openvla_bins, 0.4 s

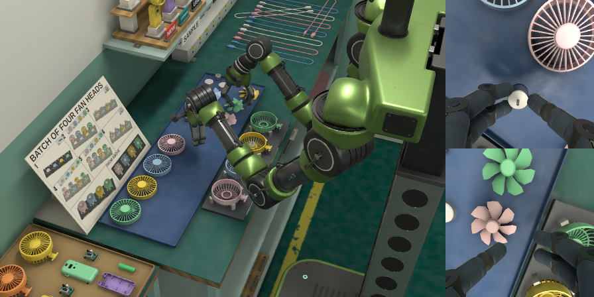R 54 -162 2026, 2 74 68, 100 -3 1, 29, tips 0 -24 145, 12 23 146, -12 23 147. L -91 -35 1923, -2 73 69, -32 -65 68, 15, tips 0 17 145, 12 -16 147, -12 -15 147. Base. Camera 1348, 0 -73 -68

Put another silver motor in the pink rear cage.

103 75 197 126 168 168 61 128 128 128 128 128 128 128 128 128 167 178 58 128 128 128 2 128 128 128 128 128 128 128 128 128 128 128 128
